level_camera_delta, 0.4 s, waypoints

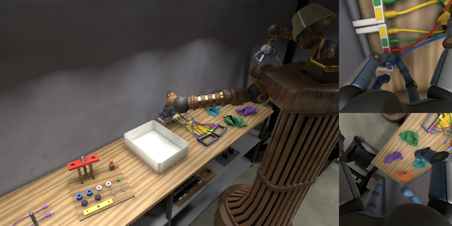R 795 644 1749, 0 100 0, -69 0 72, 163, tips 0 -148 155, 79 1 179, 0 35 132, -80 0 179. L 68 1124 1636, 2 97 22, 99 1 -16, 163, tips 0 149 155, 14 0 177, 0 -34 132, -15 0 178. Base. Camera 1170, 3 54 84, 100 -5 0

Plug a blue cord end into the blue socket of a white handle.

R501500500500500500499t500500500i501501500m500500500r500500500 L510499488496534501500t500500500i485500491m500501500r516500490 B500500500
